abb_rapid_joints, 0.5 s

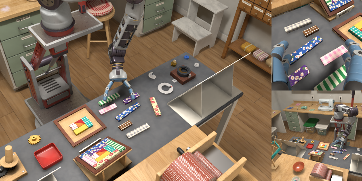R joints -35 71 129 57 -62 111, 559 79 77, 67 -43 -60, -55 -84 0, 126, tips 18 -72 147, 18 72 147, -18 72 147, -18 -72 147. Torso joints 614. Base. Camera 1393 -540 1200, -53 46 -72, 62 78 5
MoveAbsJ [-35.2,70.8,128.7,56.9,-62.2,110.9], vmax, fine, tool0;
g_MoveTo 126.1;
Set_thumb [18.4,-71.8,146.9];
Set_index [18.4,72.3,147.1];
Set_middle [-18.4,71.9,146.8];
Set_ring [-18.4,-72.0,146.8];
Set_torso [613.8];
Set_base [0.0,0.0,0.0];

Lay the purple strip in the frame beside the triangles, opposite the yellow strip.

MoveAbsJ [-37.5,72.8,130.8,39.6,-69.8,109.3], vmax, fine, tool0;
g_MoveTo 125.6;
Set_middle [-18.4,71.9,146.9];
Set_ring [-18.4,-71.9,146.9];
Set_base [0.0,-0.1,0.0];
